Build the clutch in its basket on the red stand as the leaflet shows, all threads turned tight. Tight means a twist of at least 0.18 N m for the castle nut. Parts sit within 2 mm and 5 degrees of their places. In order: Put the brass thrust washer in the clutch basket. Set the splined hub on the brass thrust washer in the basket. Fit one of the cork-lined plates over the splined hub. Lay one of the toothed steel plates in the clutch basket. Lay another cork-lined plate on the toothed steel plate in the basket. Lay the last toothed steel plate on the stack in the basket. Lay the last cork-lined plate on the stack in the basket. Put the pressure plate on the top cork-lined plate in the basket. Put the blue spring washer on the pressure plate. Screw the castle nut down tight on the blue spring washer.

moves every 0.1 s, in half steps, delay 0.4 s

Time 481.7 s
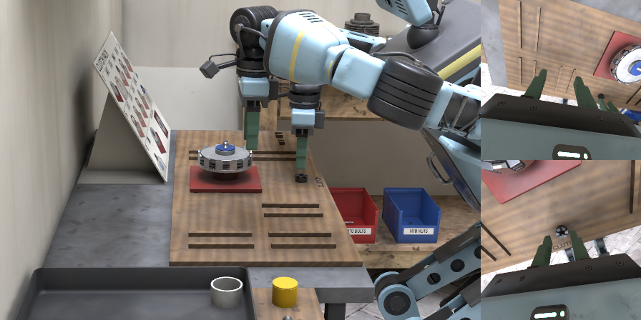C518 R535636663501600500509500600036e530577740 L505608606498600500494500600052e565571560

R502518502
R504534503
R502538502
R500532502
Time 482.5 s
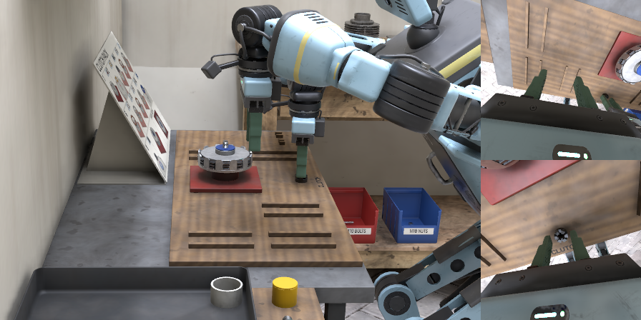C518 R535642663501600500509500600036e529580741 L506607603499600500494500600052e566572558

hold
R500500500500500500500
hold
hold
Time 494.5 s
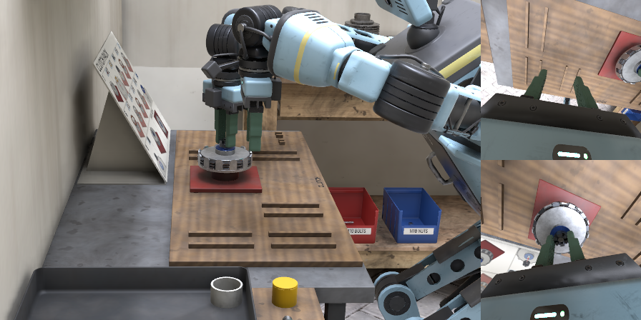C518 R494624659500600500553500415025e533573726 L506607603499600500494500600052e566572558

R500500500498608500500e504484499
R500500500500608500500
R500500500500608500500
R500500500500608498500
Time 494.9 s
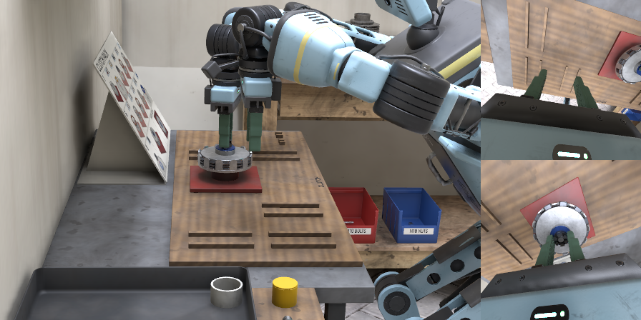C518 R494624659500600500475500403025e534571725 L506607603499600500494500600052e566572558

R500500500500608498500
R500500500500606500500
R500500500500584500500
R500500500500542500500
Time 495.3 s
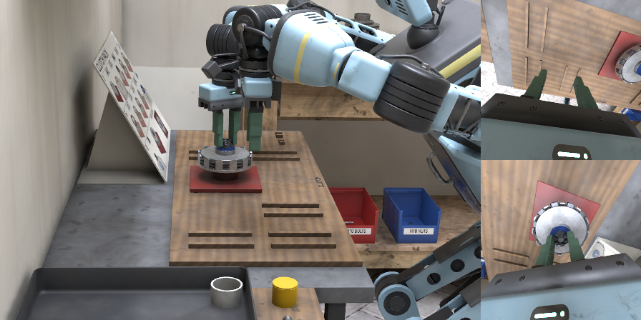C518 R494624659500600499418500443025e535568725 L506607603499600500494500600052e566572558

R500500500500488500510
R500500500500436500508
R500500500500404500500
R500500500500394500500
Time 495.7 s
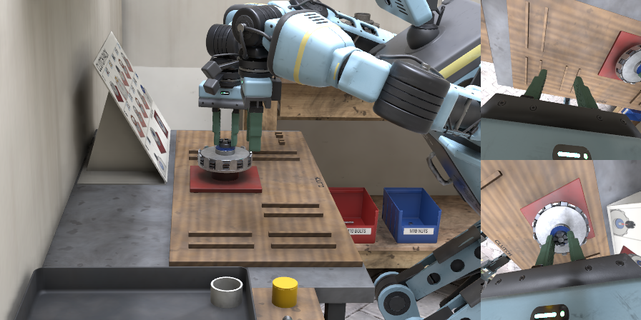C518 R494624659500600499401500516025e536566724 L506607603499600500494500600052e566572558

R500500500500396500500e498506502
R500500500500396500500
R500500500500396502500
R500502500500396502500
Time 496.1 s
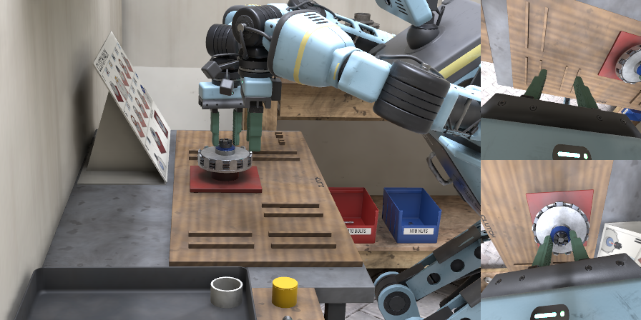C518 R494624659500600499406500467033e535567725 L506607603499600500494500600052e566572558

R500500500500394500500
R500500500500394500500
R500500500500394500500
R500500500500396500500
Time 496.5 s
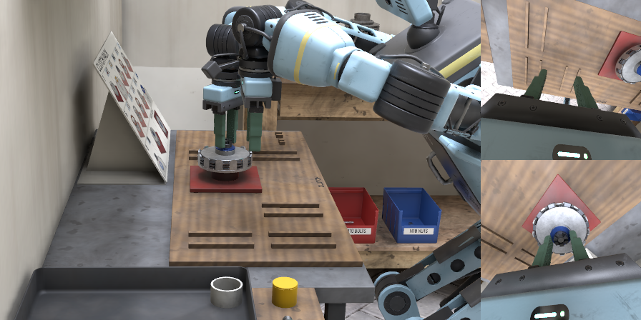C518 R494624659500600499457499410033e534569725 L506607603499600500494500600052e566571558

R500500500500396500500
R500500500500396502500
R500500500500396502500
R500500500500394500500
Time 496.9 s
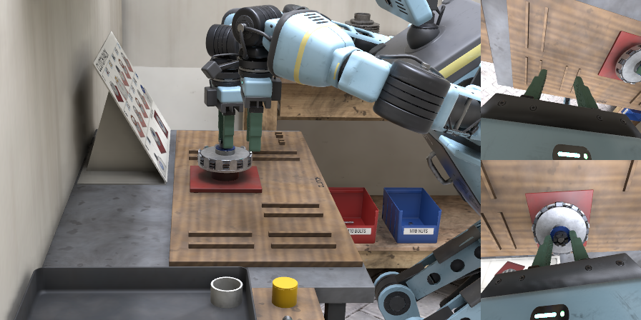C518 R494624659500600500534499406033e533572726 L506607603499600500494500600052e566572558

R500500500500396500500
R500502500500396500500
R500500500500394500500
R500500500500394500500e500502500
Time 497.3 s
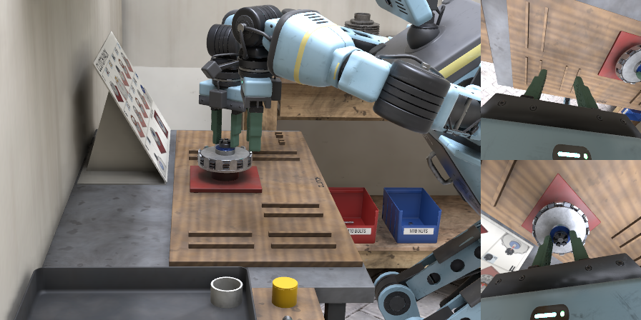C518 R494624659500600499586500449033e532574726 L506607603499600500494500600052e566572558

R500500500500396500500
R500500500500396500500
R500500500500394500500
R500500500500396500500
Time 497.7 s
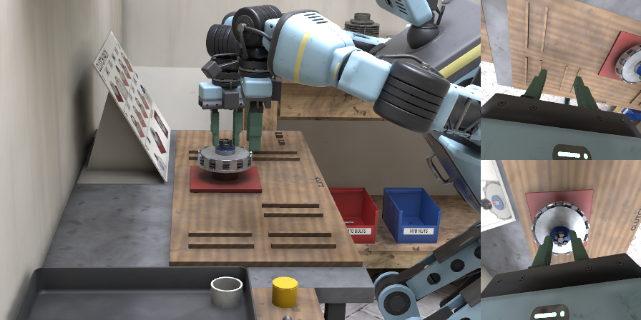C518 R494624659500600499594500534033e532576726 L506607603499600500494500600052e566572558

R500500500500418500500
R500500500500460500500
hold
hold
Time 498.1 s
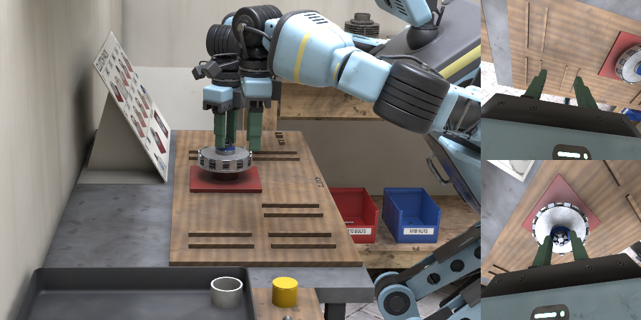C518 R494624659500600499542500591033e532577726 L506607603499600500494500600052e566572558

R500500500500500500476
hold
hold
hold
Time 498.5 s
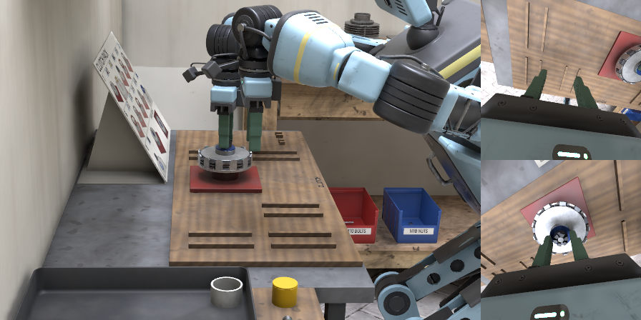C518 R494624659500600499516500599033e531578726 L506607603499600500494500600052e566572558

R500500500500508500500
R500500500500544500500
R500500500500584500500
R500500500500602500500
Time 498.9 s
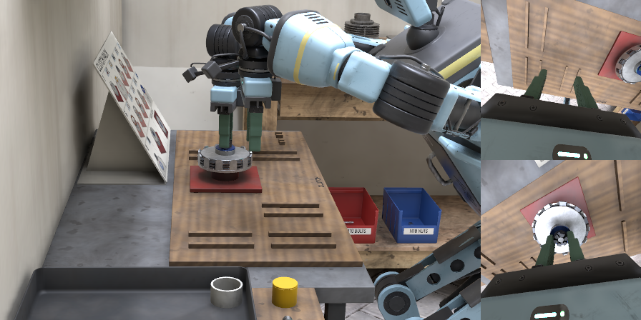C518 R494624659500600499516501599025e531578726 L506607603499600500494500600052e566572558

R500500500500604500500e504488503
R500500500500604500500
R500500500500604500500
R500500500500606500500
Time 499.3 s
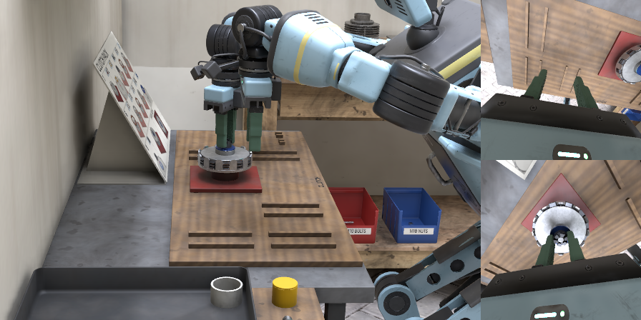C518 R494624659500600499555501583025e531578726 L506607603499600500494500600052e566572558

R500500500500606498500
R500500500500604498500
R500500500500604500500
R500500500500606500500
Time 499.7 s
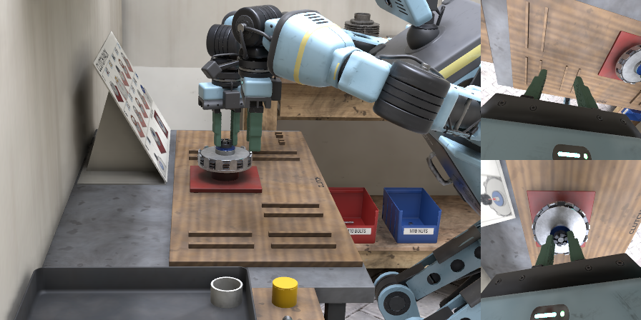C518 R494624659500600499598500520025e532576726 L506607603499600500494500600052e566572558

R500500500498604498500e504486501
R500500500498604498500
R500500500500606500500
R500500500500606500500
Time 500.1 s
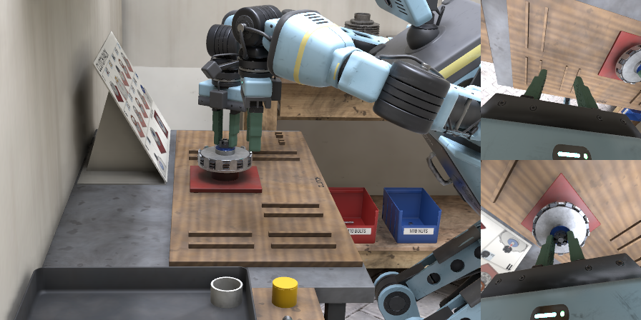C518 R494624659500600500583500445025e532575726 L506607603499600500494500600052e566572558

R500500500500604500500
R500500500500604498500
R500500500500606498500
R500500500500606500500
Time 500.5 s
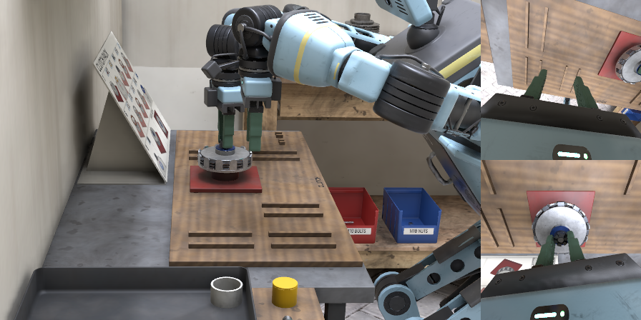C518 R494625659500600499520499402025e533572726 L506607603499600500494500600052e566572558

R500500500500604500500
R500500498500604500500e509482495
R500500498500604500500
R500500498500604500500
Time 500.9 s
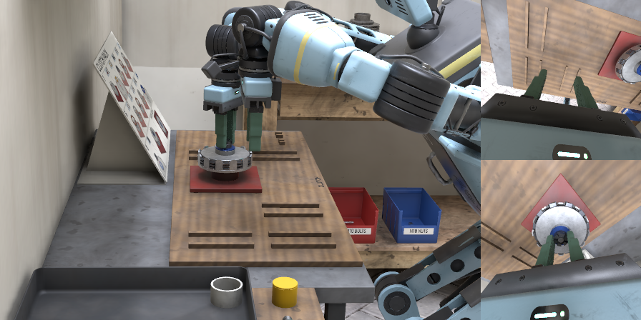C518 R494625659500600499444500417025e534570725 L506607603499600500494500600052e566572558

R500500498500598500500
R500500498500562500500
R500500498500516500510
R500500498500460500508
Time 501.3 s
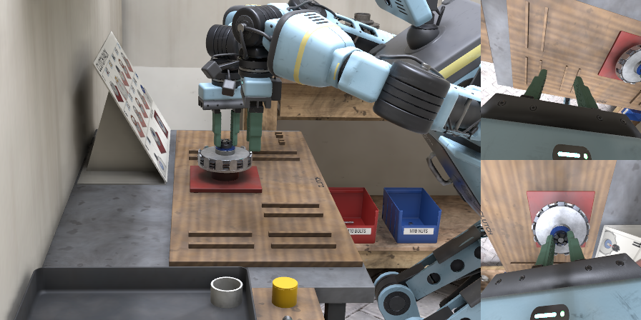C518 R494625659500600500402500481025e535567724 L506607603499600500494500600052e566572558

R500500500500418500500
R500500502500400500500
R500500502500396500500
R500500500500396500500
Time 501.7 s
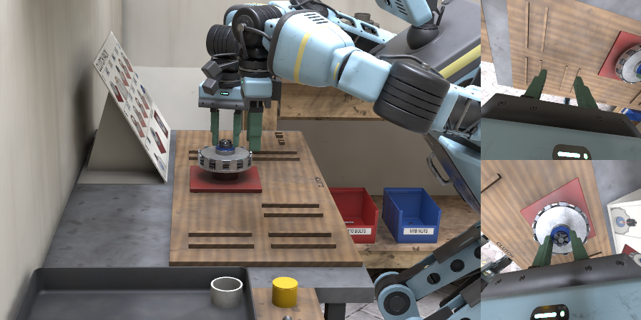C518 R494625659500600500401500512035e536565724 L506607603499600500494500600052e566572558

R500500500500398500500
R500500500500396500500
R500502502500398502500
R498500500500398502500
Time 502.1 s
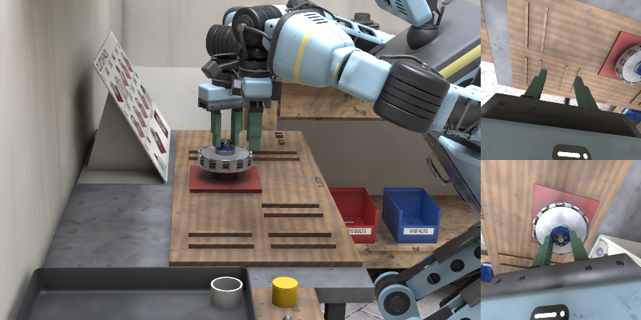C518 R494625659500600499418500442033e535568725 L506607603499600500494500600052e566572558

R500500500500398500500
R500500500500396500500e498502498
R500500500500396500500
R500500500500398500500
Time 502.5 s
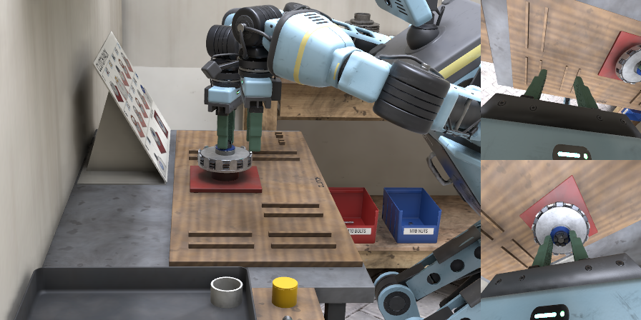C518 R494625659500600499482499402033e533571726 L506607603499600500494500600052e566572558

R500502500500398500500
R500500500500398502500
R500500500500396502500
R500500500500396500500
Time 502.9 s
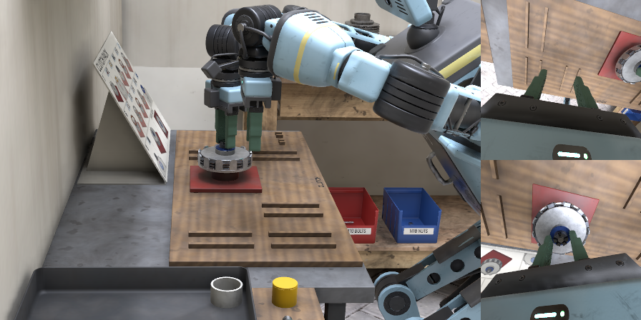C518 R494625659500600500556499417033e533572726 L506607603499600500494500600052e566572558

R500500500500396500500
R500500500500396500500
R500500500500398500500
R500500500500398500500
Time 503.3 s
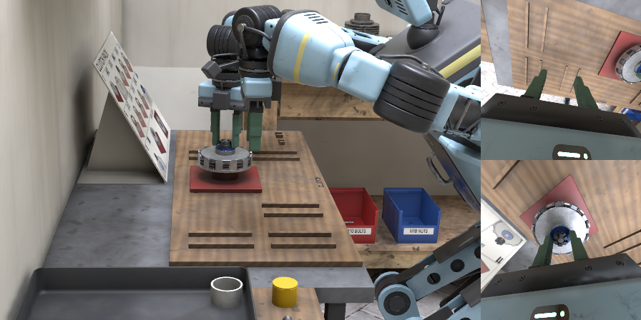C518 R494625659500600499598500479033e532575726 L506607603499600500494500600052e566572558

R500500500500404500500
R500500500500440500500
hold
hold
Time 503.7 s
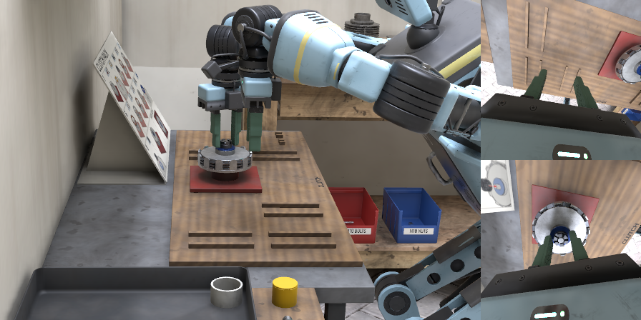C518 R494625659500600499584500554033e532577726 L506607603499600500494500600052e566572558

R500500500500500500500
hold
R500500500500500500476
hold
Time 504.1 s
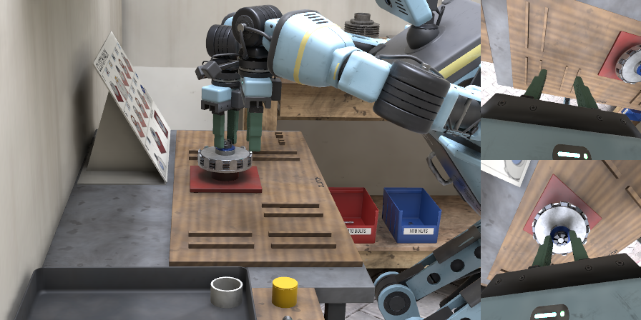C518 R494625659500600499560501580033e531578726 L506607603499600500494500600052e566572558

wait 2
R500500500500508500500
R500500500500542500500
R500500500500580500500
R500500500500598500500e502488498
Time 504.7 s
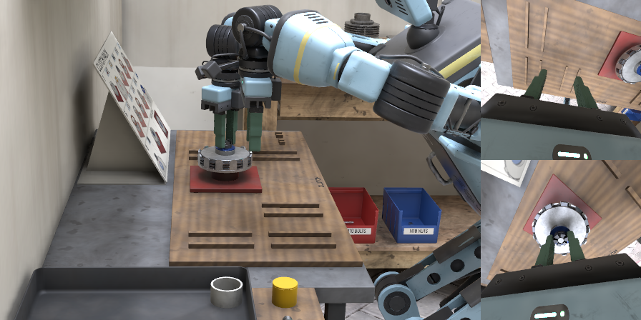C518 R494625659500600499560501580026e531578726 L506607603499600500494500600052e566572558

R500500500500600500500
R500500500500600498500
R500500500500600498500
R500500500500602500500
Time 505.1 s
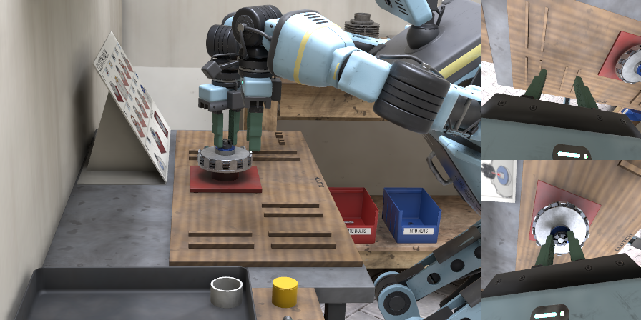C518 R494625659500600499586500551026e532577726 L506607603499600500494500600052e566572558

R500500500500602500500
R500500500500600498500
R500500500500600498500e505488497
R500500500500600500500
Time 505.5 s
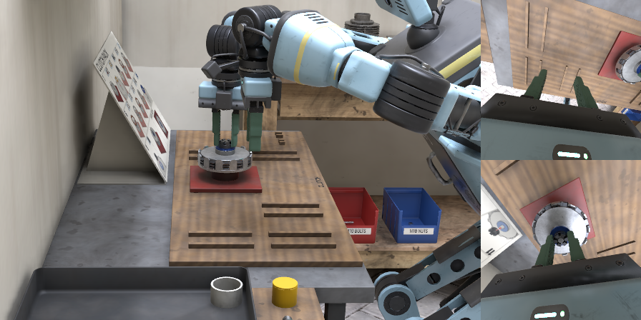C518 R494625659500600499597500477026e532575726 L506607603499600500494500600052e566572558

R500500500500602500500
R500500500500602500500
R500500500500598500500
R500500500500588500500
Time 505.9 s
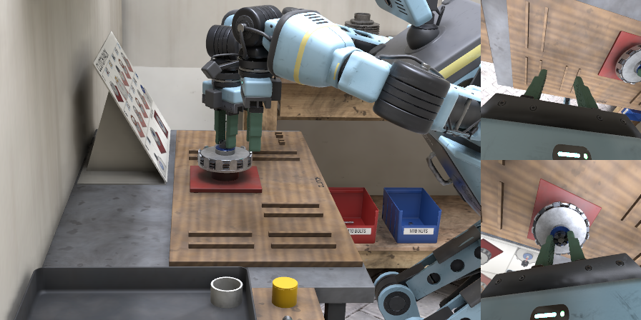C518 R494625659500600500555500417026e533573726 L506607603499600500494500600052e566572558

R500500500498572500500
R500500500498550500500
R500500500500534500500
R500500500500522500500
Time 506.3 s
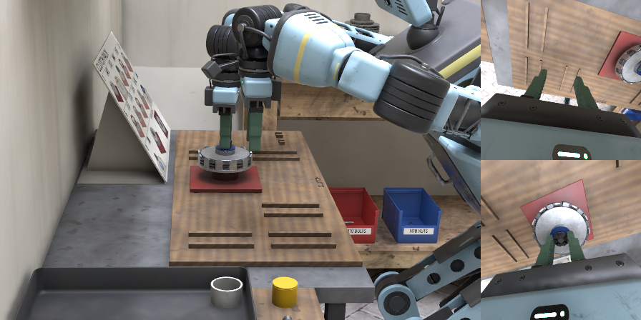C518 R494625659500600500485500401026e533571726 L506607603499600500494500600052e566572558

R500500500500512500500
hold
hold
R500500500500540500500
